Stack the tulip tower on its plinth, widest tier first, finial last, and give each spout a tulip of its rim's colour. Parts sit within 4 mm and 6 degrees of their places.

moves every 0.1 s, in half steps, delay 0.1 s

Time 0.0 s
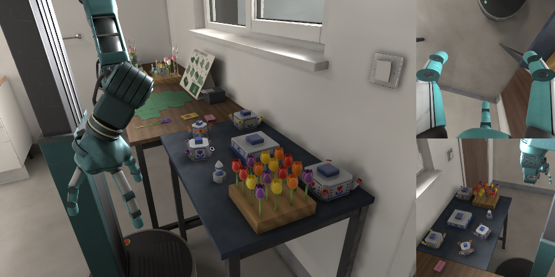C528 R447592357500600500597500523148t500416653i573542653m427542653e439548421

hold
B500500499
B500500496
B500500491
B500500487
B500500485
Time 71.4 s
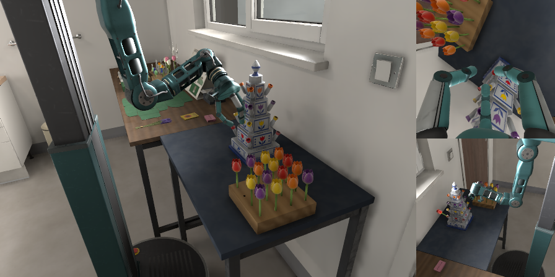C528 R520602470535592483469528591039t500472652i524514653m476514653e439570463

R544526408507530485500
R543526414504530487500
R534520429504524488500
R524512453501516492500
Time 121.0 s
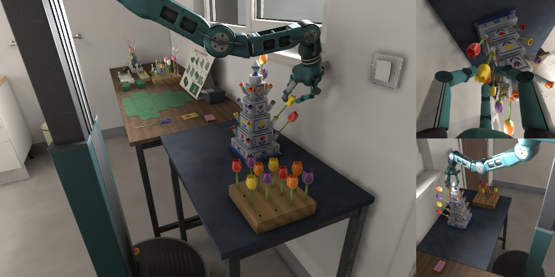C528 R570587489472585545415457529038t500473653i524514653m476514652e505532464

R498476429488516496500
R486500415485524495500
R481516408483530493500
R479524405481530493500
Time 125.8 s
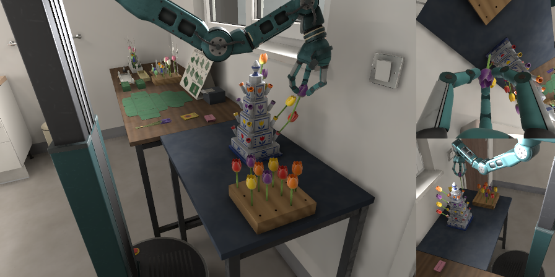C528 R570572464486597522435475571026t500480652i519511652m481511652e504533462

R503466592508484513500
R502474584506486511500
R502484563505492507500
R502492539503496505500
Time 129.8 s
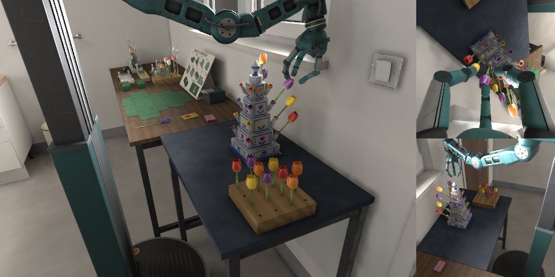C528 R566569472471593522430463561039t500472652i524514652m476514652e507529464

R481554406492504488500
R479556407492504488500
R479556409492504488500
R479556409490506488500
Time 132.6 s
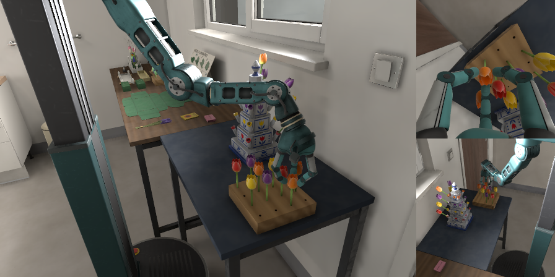C528 R551619406500600500434500575029t500478652i520511652m480512652e478556442

Rt500499500i499499500m504498500
R500498500t500499500i501500500m504497500
R500486500t500503499i497498499m503498499
R500468500
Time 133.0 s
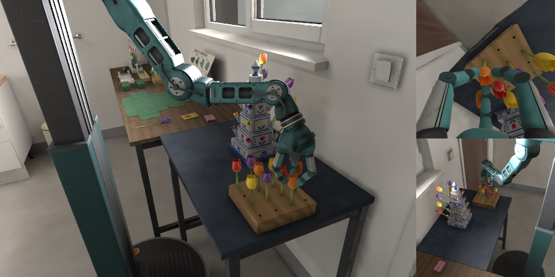C528 R551618406500600500434500575026t500478653i519511653m483510653e478556442

R502440500
R504414503m502499498
R511398506500494502500
R520394512501490504500
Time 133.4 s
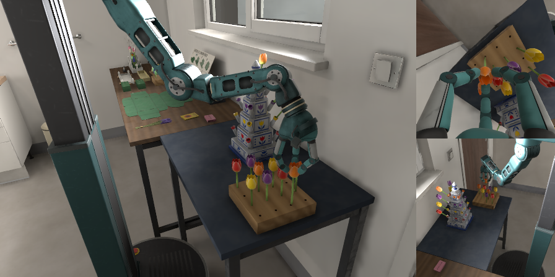C528 R551606406500600500434500575024t500480652i519511653m484509652e478556442

R528396525503486507500
R530402537505484509500
R527412557506484511500
R522424575508484513500
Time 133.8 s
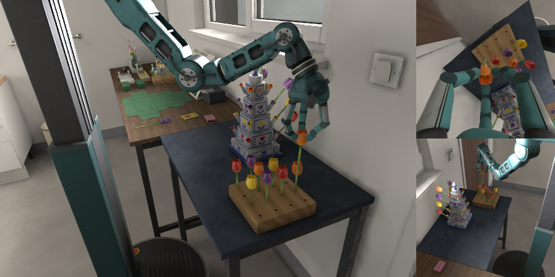C528 R557581412495600502426495567024t500480652i519511653m484509652e490547442

R520438586510484514500
R519448594512484512500
R520456599512484512500
R520460601512486514500
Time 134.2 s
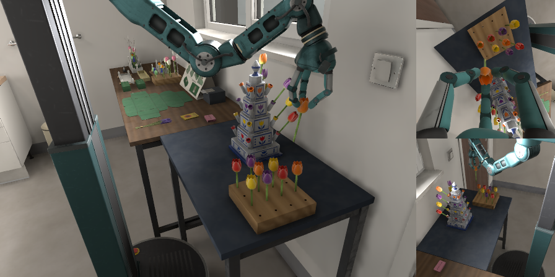C528 R561569429486599507420485558024t500480652i519511653m484509652e497540447

R520460601512486514500i496499498m501500500
R518460600512486512500
R517460602512486512500
R515460602510486514500i497499499m502499499
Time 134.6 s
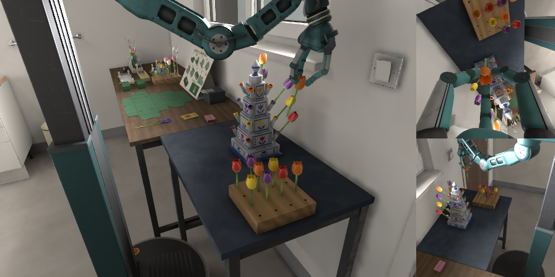C528 R565559455474595514416470545024t500480652i518511652m483510652e508527458

R515460602510486514500i497500499
R513462602510488512500i497500499
R510466599511488510500i496500499
R505472592509488510500i496499499
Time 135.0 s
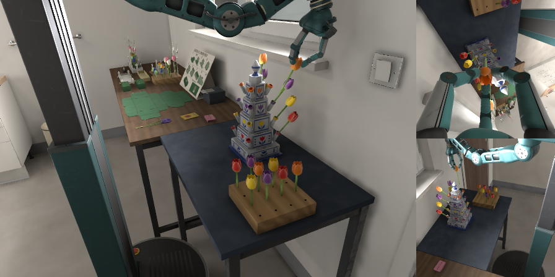C528 R568551474463592517416460535024t500480652i519511652m484510652e513516466

R503480567507492507500i496499499
R501488543505496505500i496500499
R501494518i497500499
Ri497500499
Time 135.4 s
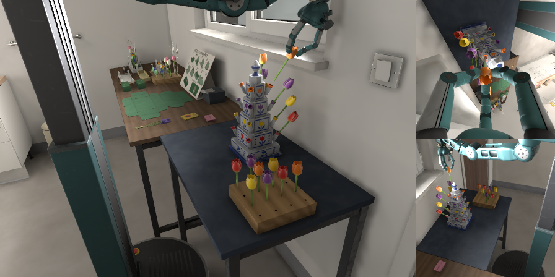C528 R568547490457588519416453528024t500480652i518511652m484510652e516505473

Ri497500499
R500500500i496500499
R498502502i496500499
R495510505496498499500i496500499
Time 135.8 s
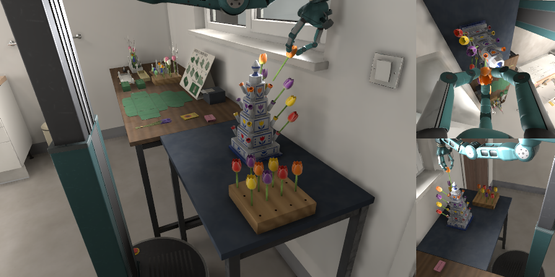C528 R568546491457588519416453527024t500480652i518511652m484510652e516505474

R491518507492496501500i496500499
R487526506i496500499
R485532506i496500499
R485534508i496500499
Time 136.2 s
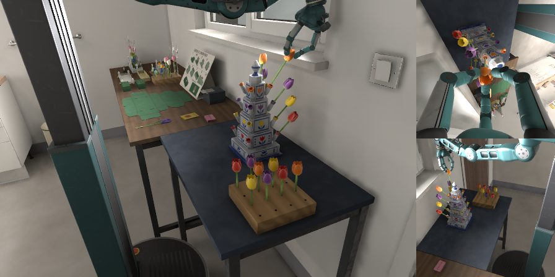C528 R566551492456589515416454528024t500480652i518511653m484510652e514510475

R487530506i496500499
R491524503501500504500i497500499
R498520502503500507500i497500499
R500510500i496500499
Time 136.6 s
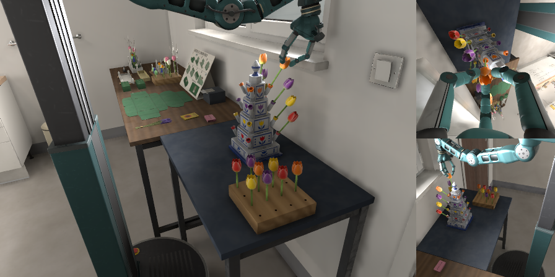C528 R564557493455588516416453527024t500480652i518511653m484510652e512514476

Ri496500498
Ri496500498
R500500500i497500499
Ri497500499
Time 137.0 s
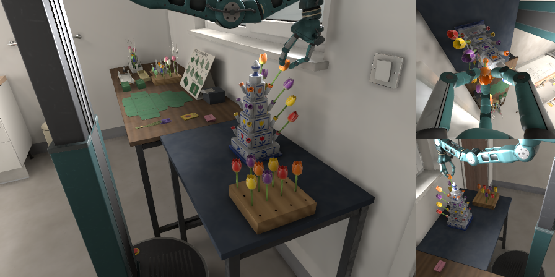C528 R564558493454587516417451527024t500480652i518511652m484510652e513514475

Ri497500499
Ri498500500m501499500
Rt500501500i499500500m501500500
Rt500499500i501500500m499500500
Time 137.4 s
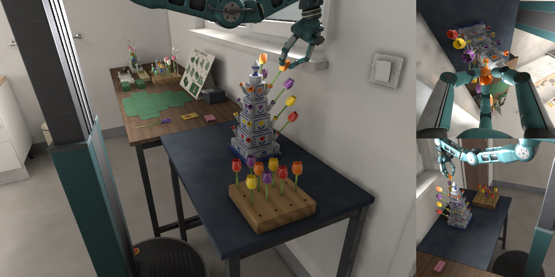C528 R564558493454587516417451527024t500480652i519511653m483510652e513513475

Rt500498500i501501500m499501500
Rt500497500i502501500m498501500
Rt500497500i502501500m497502500
Rt500497500
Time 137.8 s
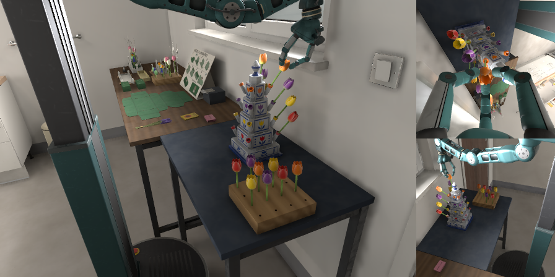C528 R564558493454587516417451527027t500478653i520511653m482510652e513513475

hold
R502496498t500497500i502501500m496502500
R507486497t500497500i503502500m496502500
R513472494
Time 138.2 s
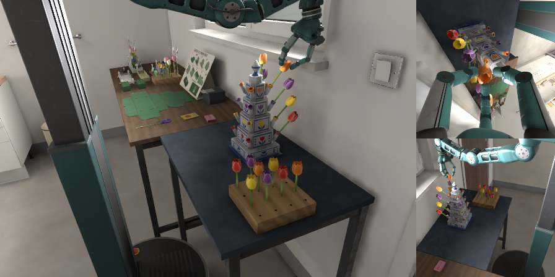C528 R564557493454587516417451527034t500474653i522513653m479512652e513512475

R518458489
R518454477500502500500
R501472458502506498500
R479498442501508494500
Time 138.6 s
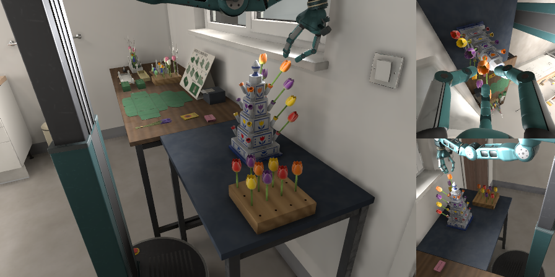C528 R567550490454587517417451527039t500473653i524514653m476514652e516504474

R458522436499508492500
R446536436499508492500
R442552438496510489500
R443564438492510487500
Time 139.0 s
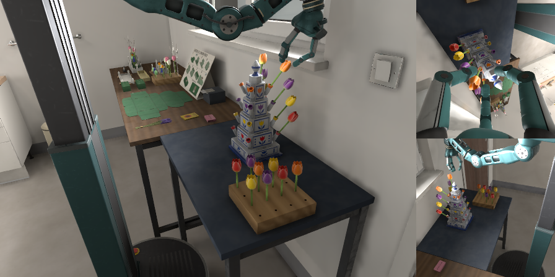C528 R560553477460590520416456533039t500472653i524514653m476514652e509524466

R443568440492510487500
R443568440492510488500
R443568440492508488500
R443568440492508488500
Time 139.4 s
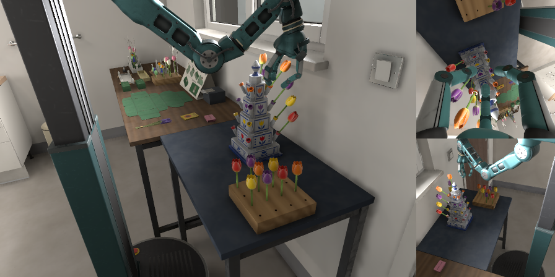C528 R548568463472594517415467542039t500472653i524514653m476514652e495545460

R441568441492510487500
R441570441490510486500
R442570444490510488500
R442570444490510488500
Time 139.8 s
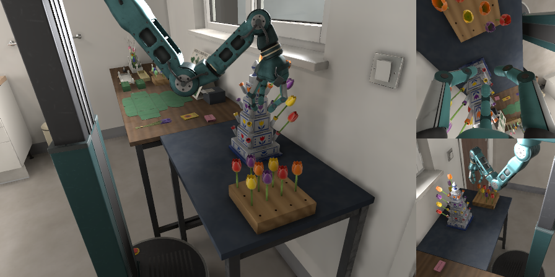C528 R533585449484598512416480550039t500472653i524514653m476514652e470562455

R442570444490510486500
R441570443488510486500
R444568448488510488500
R449562453489510490500
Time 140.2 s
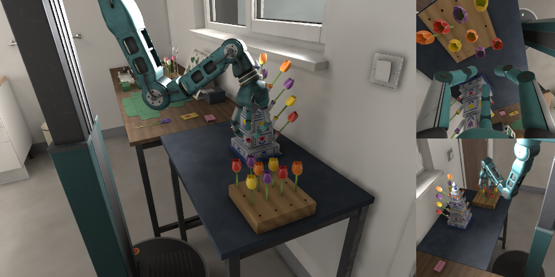C528 R522598438493600506418491557039t500472653i524514653m476514652e453568455

R463546465491508492500
R477530480495504495500
R489516490496502497500
hold
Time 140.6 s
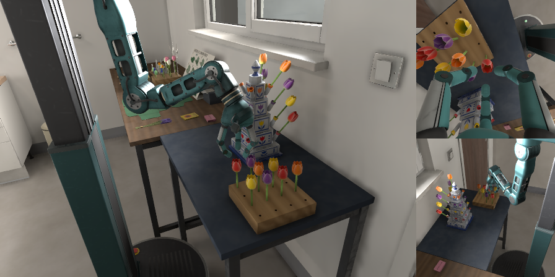C528 R514609430499600501421499562039t500472653i524514653m476514652e440570457

hold
hold
R499510504
R497524504
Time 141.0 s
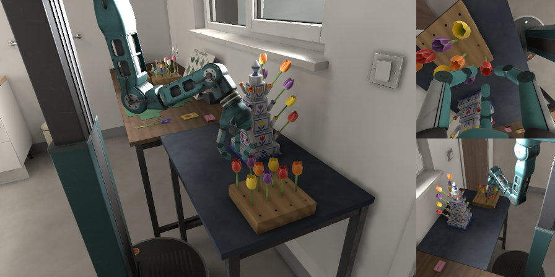C528 R514610429500600500422500562039t500472653i524514653m476514652e439570458

R497532504
R500532502t500503500i497498500m502499501
R500528500t500506500i495497500m504498501
R500522500m504498500
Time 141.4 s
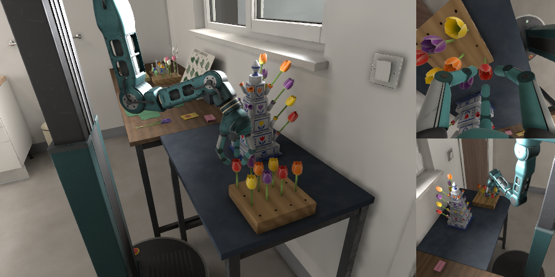C528 R513616430500600500422500562038t500473653i524514653m476514652e437570458

Rt500506500i495497500m505497500
R500502500t500506500i495497500m505497500
Rt500505500i495497500m505497500
Rt500501499i499499499m502499499
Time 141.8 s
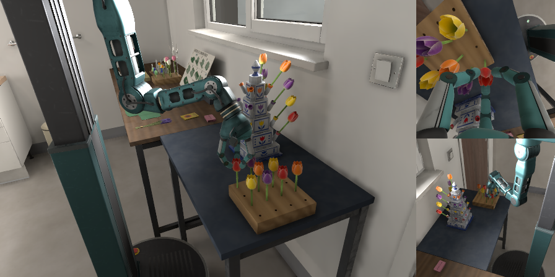C528 R513618430500600500422500562025t500480653i518511653m481511653e437570458

R500498500t500502499i496498498m504498498
R500488500
R500470500t500503499
R500446500
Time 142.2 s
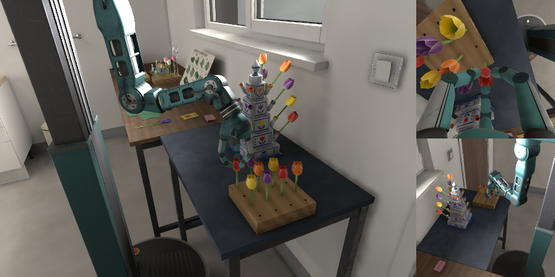C528 R513617430500600500422500562024t500481653i517510653m482510653e437570458

R499430504
R496436522496500497500
R492456545492498497500
R487478575487496494500
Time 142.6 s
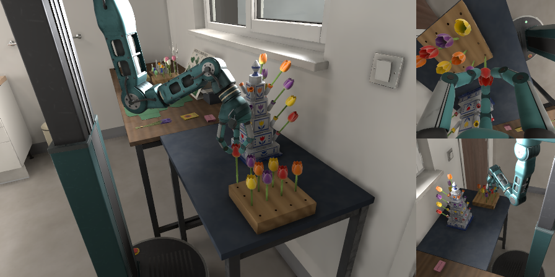C528 R513604432501600499422502562023t500481653i517510653m482510653e439570458

R485492599484494489500
R482498608484490487500
R482498610486490486500
R482498610490488484500
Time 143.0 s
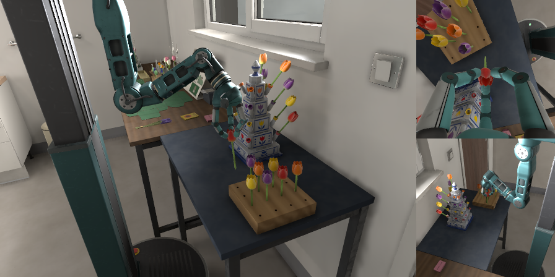C528 R510601454510598486419517556023t500481653i517510653m482510653e429570458

R482496608492488487500
R482494608492486487500
R482490610494486487500
R482488610496486489500
